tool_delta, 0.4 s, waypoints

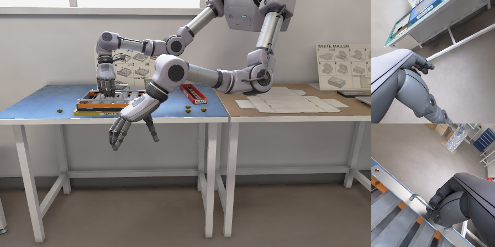R -334 352 1351, 2 100 5, 20 4 -98, 0, tips 16 44 123, 21 56 125, 5 52 124, -11 53 121, -29 51 107. L -138 340 790, 0 100 0, 95 0 31, 96, tips 15 12 123, 26 -105 124, 5 -106 125, -16 -106 122, -40 -102 103. Base. Camera 1225, 0 34 94, 100 -1 0

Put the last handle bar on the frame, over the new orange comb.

R499499503500500500501t501512495i499493498m500497499r500498499l500500500 L500499500 B500500500
